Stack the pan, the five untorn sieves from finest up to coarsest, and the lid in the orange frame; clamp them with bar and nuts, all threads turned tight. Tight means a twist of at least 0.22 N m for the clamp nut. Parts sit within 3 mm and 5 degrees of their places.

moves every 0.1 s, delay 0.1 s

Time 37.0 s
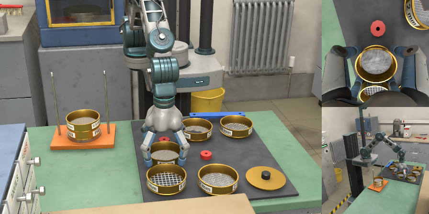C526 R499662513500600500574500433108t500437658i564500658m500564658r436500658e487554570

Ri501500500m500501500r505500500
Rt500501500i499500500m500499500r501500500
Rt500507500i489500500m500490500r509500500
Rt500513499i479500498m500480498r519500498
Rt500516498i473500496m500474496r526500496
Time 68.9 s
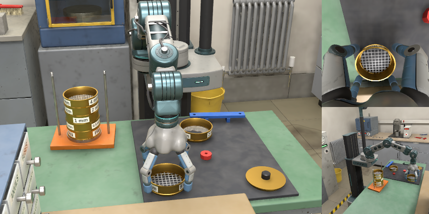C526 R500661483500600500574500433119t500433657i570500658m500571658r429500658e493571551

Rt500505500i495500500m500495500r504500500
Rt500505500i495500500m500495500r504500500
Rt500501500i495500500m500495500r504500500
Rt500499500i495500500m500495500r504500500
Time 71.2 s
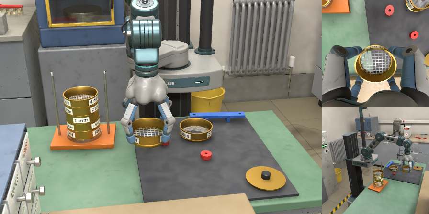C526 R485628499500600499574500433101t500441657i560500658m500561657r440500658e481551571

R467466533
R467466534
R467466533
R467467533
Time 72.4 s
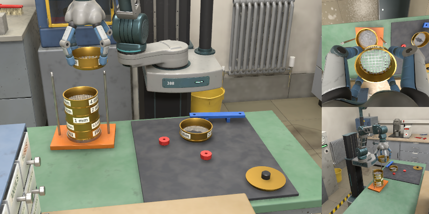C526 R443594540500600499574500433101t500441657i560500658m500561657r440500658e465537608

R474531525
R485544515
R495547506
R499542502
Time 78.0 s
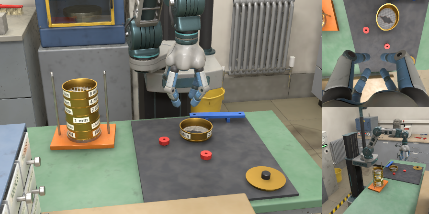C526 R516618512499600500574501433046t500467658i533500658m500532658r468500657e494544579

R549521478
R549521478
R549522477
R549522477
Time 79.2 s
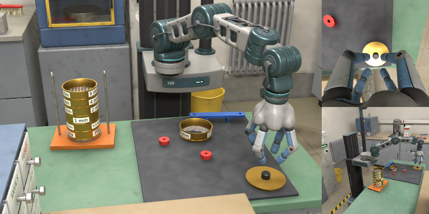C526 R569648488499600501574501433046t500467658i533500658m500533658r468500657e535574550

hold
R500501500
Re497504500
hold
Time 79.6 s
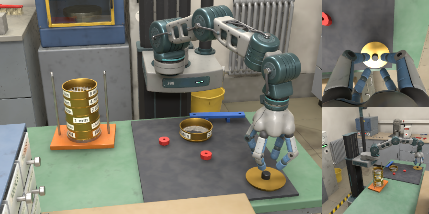C526 R569651487500600500574500433046t500467658i533500658m500533658r468500657e535575550

hold
R501499500
hold
hold
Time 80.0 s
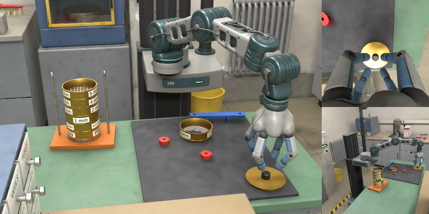C526 R569651487500600500574500433046t500467658i533500658m500533658r468500657e534576550

R500499500
R499499499
hold
hold
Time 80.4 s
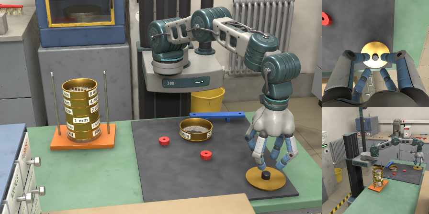C526 R569651487500600500574500433046t500467658i533500658m500533658r468500657e534576550

hold
R501507501t500505500i495500500m500495500r505500500
R501514501
R500520501t500505500i495500500m500495500r505500500
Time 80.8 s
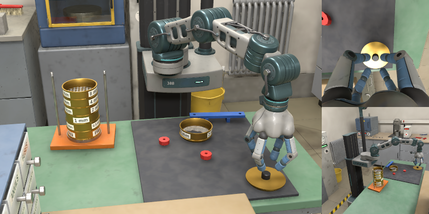C526 R569654487500600500574500433039t500471658i529500658m500529658r471500658e534577550

R500521501t500505500i495500500m500495500r505500500
R500518500t500505500i495500500m500495500r505500500
R500514500t500505500i495500500m500495500r505500500
R500508500t500505500i495500500m500495500r505500500
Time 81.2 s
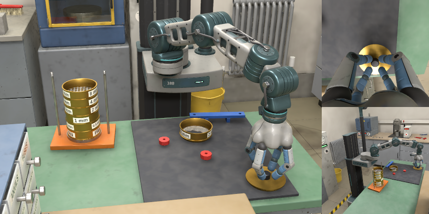C526 R569661487500600500574500433028t500477658i524500658m500524658r476500658e535580549

Rt500505500i495500500m500495500r505500500
Rt500503500i495500500m500495500r505500500
R500500500t500499500i495500500m500495500r501500500
Rt500504498i496500498m500495498r505500498
Rt500510495i488500493m500488493r513500493
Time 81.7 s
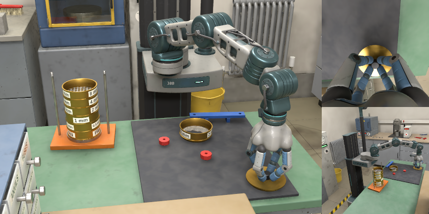C526 R569662488500600500574500433021t500479658i519500658m500520658r479500658e535580549

Rt500515492i480500488m500480488r522500488
Rt500516492i478500487m500478487r523500487
Rt500515493i479500488
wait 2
R500488500
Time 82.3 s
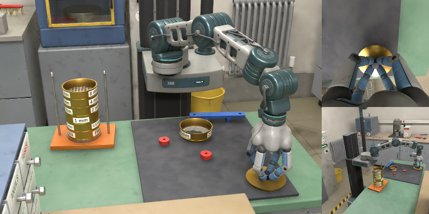C526 R569662488500600500574500433018t500482657i518500657m500518657r481500657e535580549

R499475500
R494462503
R487457506
R474458512
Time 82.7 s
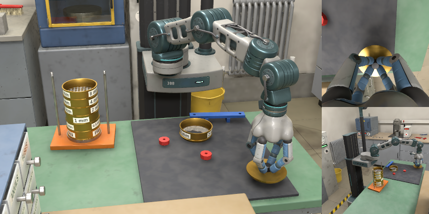C526 R568653488500600500574500433018t500482657i518500657m500518657r481500657e534575550

R464462517
R455468520
R452473522
R451476523e459475525
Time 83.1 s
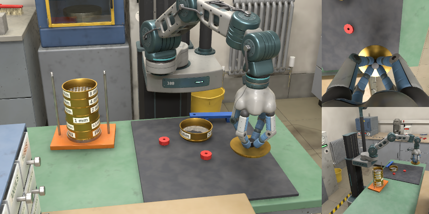C526 R552636495500600499574499433018t500482657i518500657m500518657r481500657e517558560

R450476523
R450476523
R451477523
R452477523
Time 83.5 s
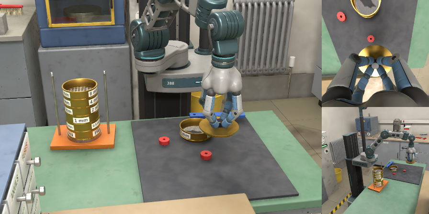C526 R534628503500600499574499433018t500482657i518500657m500518657r481500657e505551569

R451476523
R451476523
R450477523
R450477522
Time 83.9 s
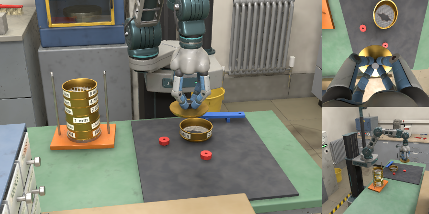C526 R514618513500600499574499433018t500482657i518500657m500518657r481500657e492543581

R450476522
R451476522
R451476523
R451477523
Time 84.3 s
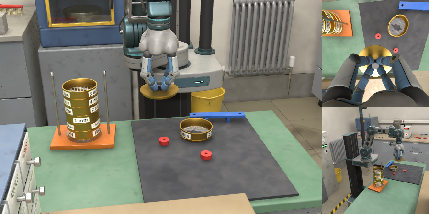C526 R494608522500600499574499433018t500482657i518500657m500518657r481500657e481538594

R451478523
R450479523
R449481523e481499520
R449484523
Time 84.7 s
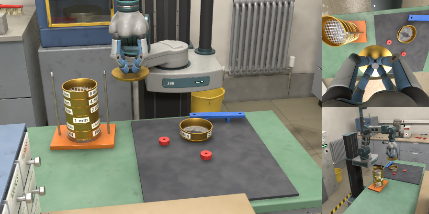C526 R470598533500600499574500433018t500482657i518500657m500518657r481500657e471536607

R448487523
R448492523
R449499524
R453513522
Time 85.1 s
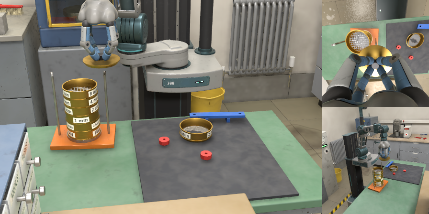C526 R449594543500600500574500433018t500482657i518500657m500518657r481500657e465536614

R461527518
R475537511
R488539506
R498533501
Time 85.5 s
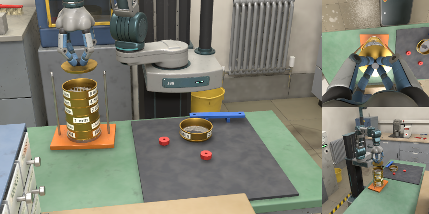C526 R435606550500600500574500433018t500482657i518500657m500518657r481500657e461536616

R501524499
R501513500
R500504501
hold
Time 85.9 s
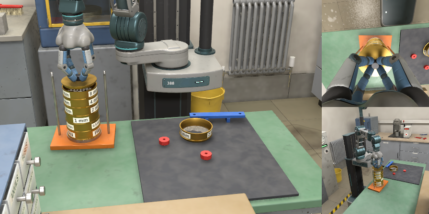C526 R434615550500600500574500433018t500482657i518500657m500518657r481500657e461537616

hold
Rt500514493i479499488m499478487r523499487
R500501499i479499488m499478487r523499487
R500503499i479499488m499478487r523499487
R500505499i479499488m499478488r523499487
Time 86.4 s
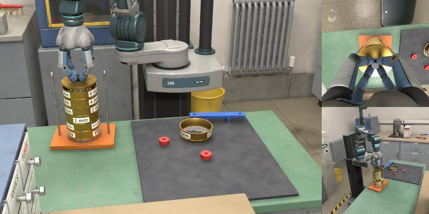C526 R434615549500600500574500433017t500482657i518500657m500518657r481500657e461537616

R500505500i479499488m499478488r523499487
R500505500i479499488m499478488r523499487
R500505500i479499488m499478487r523499487
R500504500i479499488m499478487r523499487
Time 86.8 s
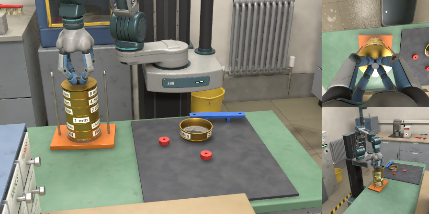C526 R434617549500600500574500433017t500482657i518500657m500518657r481500657e461537615

Ri479499488m499478487r523499487
R500501501i479499488m499478487r522499487
Ri479499488m499478487r523499487
Ri479499488m499478487r523499487
Rt500510495i484499492m499483491r517499491
Rt500504498i495500497m500494497r506500497
R500500500t500499500i501500500m500501500r499500500
Rt500497500i503500500m500503500r497500500
R500498500t500495500i505500500m500505500r495500500
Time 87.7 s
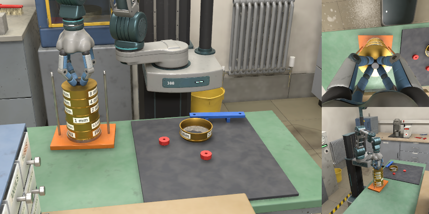C526 R434618549500600500574500433021t500480657i520500657m500520657r479500657e461537615

R500489500t500484500i518500500m500517500r483500500
R502478501t500478500i524500500m500524500r476500500
R508468502t500482500i519500500m500519500r482500500
R516463503i510500500m500510500
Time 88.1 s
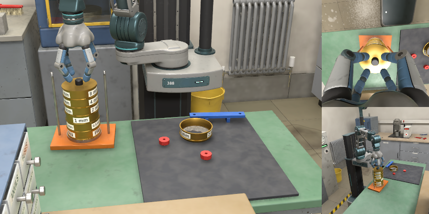C526 R435612550500600500574500433058t500461657i538500657m500538658r461500658e461536616

R531469506501502500500
R545479509501504500500
R554490512500511499500e512497521
R555497513500518499500e509498521
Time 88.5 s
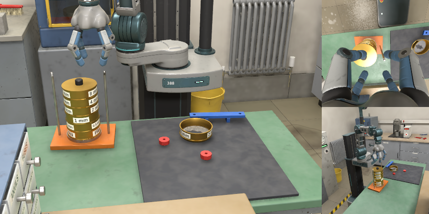C526 R452600553499600499569500428069t500456657i544500657m500544657r456500657e468534624

R554503513501522499500
R555507511501523499500
R555512511500523499500
R554515513500523499500
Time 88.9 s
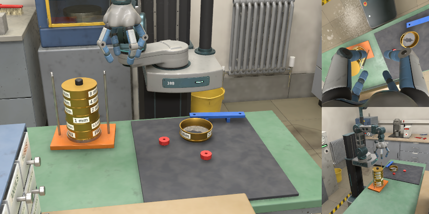C526 R474603558499600500542500409070t500455657i544500657m500544657r456500657e471534631

R553519512500523499500
R552522511501523499500
R551524511501523499500
R550526511500523499500
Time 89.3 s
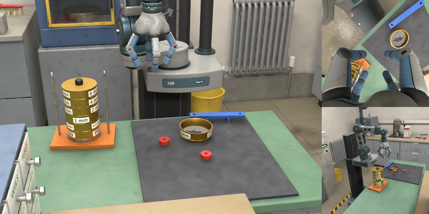C526 R496611563499600500510500401070t500455657i544500657m500544657r456500657e471535630

R549528511500523499500
R549529511500523498500
R549530511500523498500
R548530511500523499500
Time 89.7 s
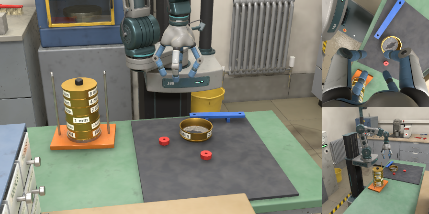C526 R513621567499600500481500402070t500455657i544500657m500544657r456500657e473535624

R548529511500523499500
R548530511500523499500
R547531511500522499500
R544532510500521499500
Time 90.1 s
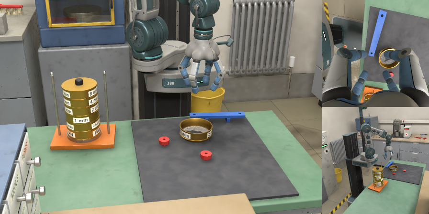C526 R535635572499600500447499415070t500455657i544500657m500544657r456500657e486534610

R535533508500518498500
R525533506500513498500
R513529504500507499500e523506486
R505523501500503499500
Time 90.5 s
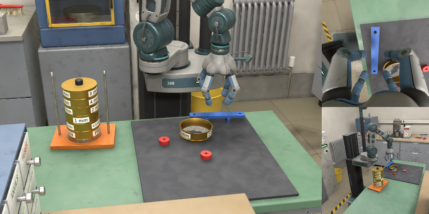C526 R546647574499600500432500426070t500455657i544500657m500544657r456500657e498534603

R500513501
R500505500
hold
hold
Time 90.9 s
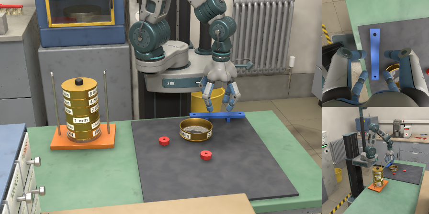C526 R546651574500600500431500427070t500455657i544500657m500544657r456500657e502536601

hold
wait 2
R501501500
hold
hold
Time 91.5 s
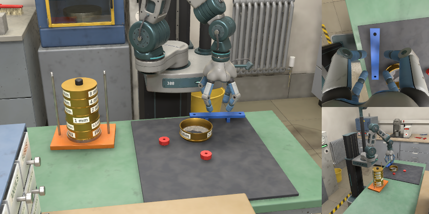C526 R547652574500600500431500427070t500455657i544500657m500544657r456500657e502536600

hold
R500506500t500504500i495500500m500495500r505500500
R499513501
R499518501t500504500i495500500m500495500r505500500
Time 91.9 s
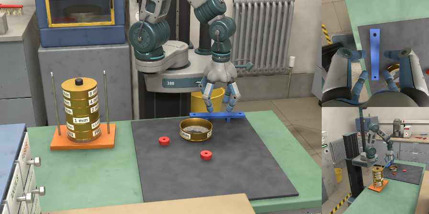C526 R547652574500600500431500427068t500456657i543500657m500543657r456500657e503536600

R499519501t500504500i495500500m500495500r505500500
R500516500t500504500i495500500m500495500r505500500
R500512500t500504500i495500500m500495500r505500500
R499507500t500504500i495500500m500495500r505500500
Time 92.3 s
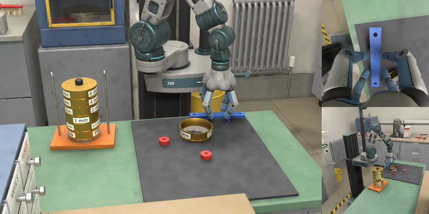C526 R546660575500600500431500427055t500462657i537500657m500537657r463500657e508538597

Rt500504500i495500500m500495500r505500500
Rt500504500i496500500m500495500r505500500
Rt500504500i495500500m500495500r505500500
Rt500504500i501500500m500501500r500500499
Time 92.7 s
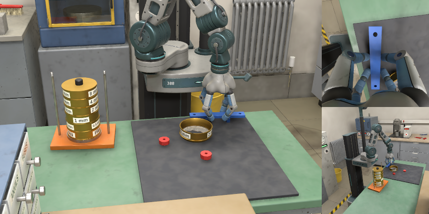C526 R546662575500600500431500427046t500467657i532500657m500532658r468500658e509538596

Rt500502499i495500498m500495498r505500498
Rt500507497i486500494m500485494r514500494
Rt500512495i478500491m500477490r522500491
Rt500514494i478500490m500476489r523500490
hold
Rm500478490
Rt500512495
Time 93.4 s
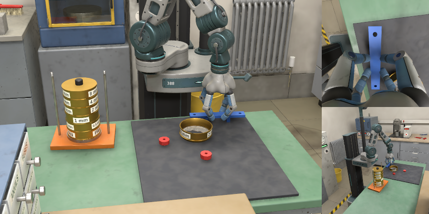C526 R546662575500600500431500427040t500470656i529500657m500529657r471500657e509538596

hold
R500493500
R500482500
R498470499
R493460498
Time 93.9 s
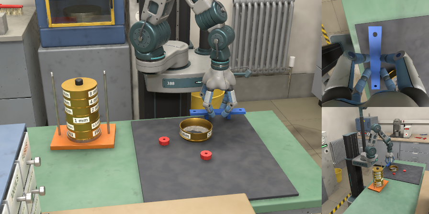C526 R546655575500600500431500427040t500470656i529500656m500529657r471500657e504536599

R483455496
R471455494
R461460491
R455465489
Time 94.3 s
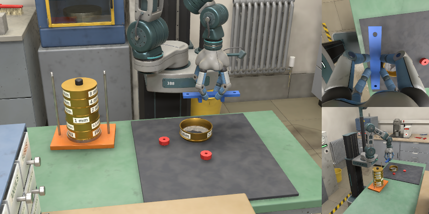C526 R538639573501600500431500427040t500470656i529500656m500529657r471500657e491534607

R452468489
R451468489500500501500
R451468489
R452469489
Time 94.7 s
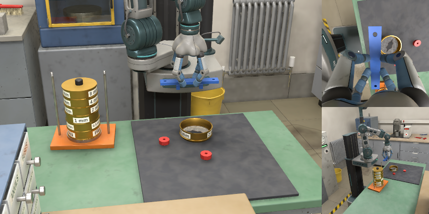C526 R515624568501600500431500427040t500470656i529500656m500529657r471500657e474535622

R452469489
R451469488
R451469488
R451470488e497497508
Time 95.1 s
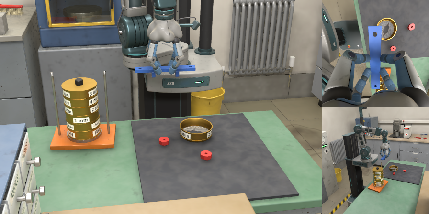C526 R498613564501600500431500427040t500470656i529500656m500529657r471500657e471535629

R450472489
R448474489500499501500
R448477487
R447480487
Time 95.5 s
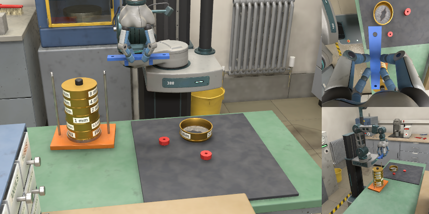C526 R475600559501600500432500426040t500470656i529500656m500529657r471500657e471534631

R445484487
R443489487
R444496486
R444503486
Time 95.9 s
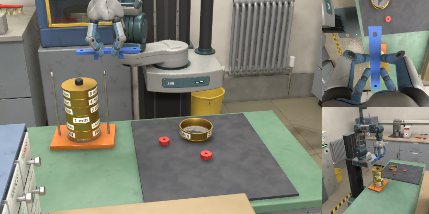C526 R452595554501600500432501426040t500470656i529500656m500529657r471500657e468534623

R451511488
R462521491
R476526494
R488526497i480501491m499477489r522501490
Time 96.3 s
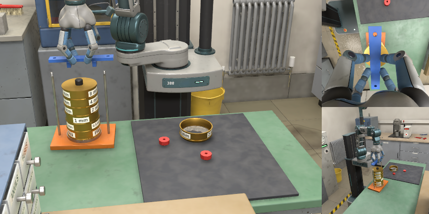C526 R435603550501600500432501426040t500470656i529500656m500529657r471500657e463536616

R496518498
R499508499
R500501500
hold
